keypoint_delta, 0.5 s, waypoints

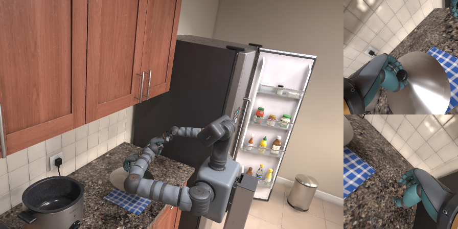R -4 854 1510, -7 100 2, -96 -7 27, 52, tips 15 13 124, 21 80 125, 4 80 125, -13 81 122, -27 83 109. L -100 807 1211, -7 100 4, 81 8 -59, 35, tips 15 -22 124, 20 -71 125, 4 -73 125, -12 -67 122, -27 -68 109. Camera 1886, 5 35 94, 99 -14 0

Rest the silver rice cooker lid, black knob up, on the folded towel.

R500500500505499499496499501t500500500i500500500m500500500r500500500l500500500 L525562528489498510515501495t501477493i500514497m501510497r500500500l500500500
